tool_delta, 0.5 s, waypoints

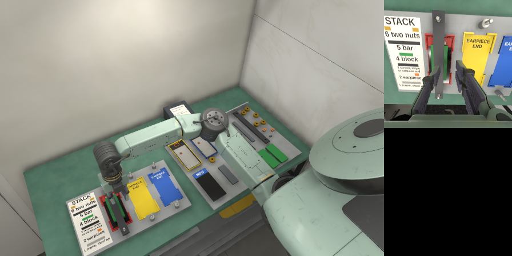R -231 934 515, -1 100 0, 84 1 54, 34. Base. Camera 1021, 3 73 68, 100 -4 0

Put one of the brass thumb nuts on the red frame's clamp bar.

R516698484500500461500 B500500500
